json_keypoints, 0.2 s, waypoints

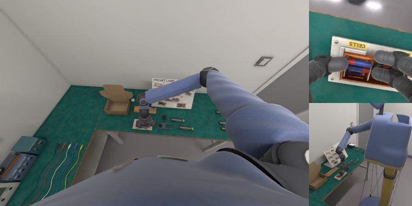R 503 37 34, 0 2 -100, 3 100 2, 38, tips 0 -31 158, 15 30 160, -15 30 160. Base. Head -5 55. Camera 129 -10 934, 57 -5 -82, -9 -100 0
{"arm": {"points": [502.9, 34.9, 153.8, 502.1, 8.1, 33.3, 503.6, 66.3, 34.4], "thumb": [0.0, -30.9, 158.5], "index": [15.2, 30.0, 160.3], "middle": [-15.2, 29.5, 159.9]}, "base": [0.0, 0.0, 0.000], "head": [-0.087, 0.960]}

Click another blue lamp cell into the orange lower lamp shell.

{"arm": {"points": [502.8, 35.1, 149.8, 502.1, 8.2, 29.2, 503.6, 66.7, 30.4], "thumb": [0.0, -31.2, 158.5], "index": [15.2, 30.3, 160.2], "middle": [-15.2, 29.5, 159.8]}}
